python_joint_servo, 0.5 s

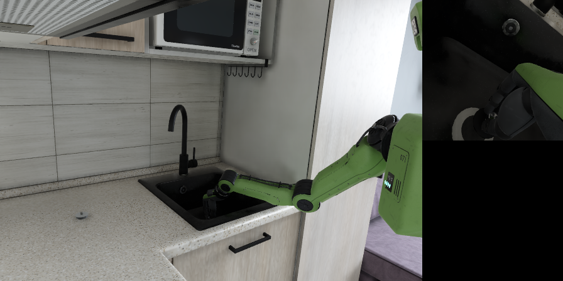R joints 29 28 63 -67 43, 594 -469 772, 0 0 -100, 63 -77 0, 11, tips 15 31 125, 20 55 126, 4 60 125, -12 51 122. Torso joints 677. Camera 434 658 1366, 15 -96 -22, -99 -16 5
arm.servo_j([0.504, 0.482, 1.106, -1.161, 0.746])
arm.gripper.move(0.011)
arm.move_thumb(0.015, 0.031, 0.125)
arm.move_index(0.020, 0.055, 0.126)
arm.move_middle(0.004, 0.060, 0.125)
arm.move_ring(-0.012, 0.051, 0.122)
torso.move(0.677)

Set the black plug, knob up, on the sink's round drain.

arm.servo_j([0.487, 0.467, 1.039, -1.057, 0.727])
arm.gripper.move(0.000)
arm.move_thumb(0.017, 0.049, 0.119)
arm.move_index(0.020, 0.041, 0.120)
arm.move_middle(0.004, 0.055, 0.123)
